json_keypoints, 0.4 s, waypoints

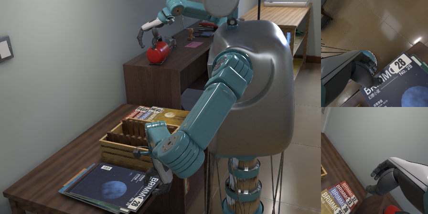R 441 -378 391, 17 0 -99, 99 0 17, 30, tips 15 24 125, 21 69 126, 4 69 126. L 326 247 52, 56 -17 -81, 78 -23 59, 26, tips 15 -27 125, 21 -67 126, 4 -67 125. Base. Camera 61 1285 842, 18 -89 -41, -98 -17 -6
{"right": {"points": [420.3, -377.0, 509.7, 416.3, -377.6, 387.2, 465.6, -377.6, 395.8], "thumb": [14.9, 24.0, 124.6], "index": [21.5, 69.3, 125.9], "middle": [4.1, 68.8, 125.8]}, "left": {"points": [258.7, 266.8, 149.3, 343.9, 241.5, 65.5, 308.6, 251.8, 38.8], "thumb": [15.2, -26.6, 124.5], "index": [21.2, -66.8, 125.6], "middle": [4.5, -67.3, 125.4]}, "base": [0.0, 0.0, 0.000]}

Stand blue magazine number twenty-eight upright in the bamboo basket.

{"right": {"points": [420.3, -377.0, 509.7, 416.2, -377.6, 387.2, 465.8, -377.6, 395.8], "thumb": [15.1, 24.0, 124.6], "index": [21.4, 69.4, 125.9], "middle": [4.1, 68.9, 125.8]}, "left": {"points": [268.7, 264.3, 130.8, 354.0, 238.3, 47.2, 318.5, 248.9, 20.3], "index": [21.3, -66.8, 125.7]}, "base": [0.1, 0.1, 0.000]}
